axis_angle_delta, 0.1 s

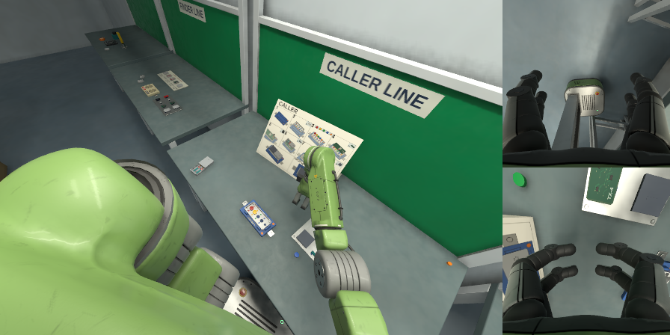R 522 41 67, -1 -5 -100, -99 13 0, 26, tips 18 -21 130, 18 21 130, -18 21 130, -18 -21 130. L 61 597 96, 0 0 -100, 99 -11 0, 126, tips 18 74 147, 18 -74 147, -18 -74 147, -18 74 147. Base. Camera 96 42 742, 53 32 -78, 52 -85 0

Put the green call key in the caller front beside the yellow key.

right position: 2.0 -4.7 -0.1; rotation: -0.01 0.01 -1.00 4.0; thumb: 0.0 0.0 0.0; index: 0.0 0.0 0.0; middle: 0.0 0.0 0.0; ring: 0.0 0.0 0.0
left position: 0.0 0.0 0.0; rotation: 0.81 -0.59 0.00 0.1
base: 0.0 0.0 0.0
